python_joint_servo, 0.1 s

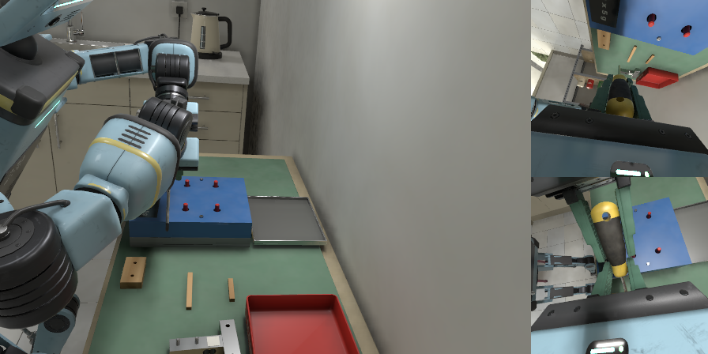R joints 116 55 -72 124 -69 63 -23, 420 -100 992, 0 67 -74, 100 1 0, 26. L joints 128 27 -85 115 -80 50 -2, 420 -76 1013, 1 -71 -71, 100 0 1, 33. Torso joints 355. Base. Camera 463 -920 1393, 17 89 -43, 99 -14 9
right.servo_j([2.018, 0.963, -1.263, 2.171, -1.211, 1.106, -0.402])
right.gripper.move(0.026)
left.servo_j([2.236, 0.470, -1.481, 2.002, -1.390, 0.870, -0.035])
left.gripper.move(0.033)
torso.move(0.355)
base.move(0.000, 0.000, 0.000)

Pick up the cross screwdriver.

right.servo_j([2.018, 0.964, -1.263, 2.171, -1.209, 1.107, -0.404])
right.gripper.move(0.000)
left.gripper.move(0.000)
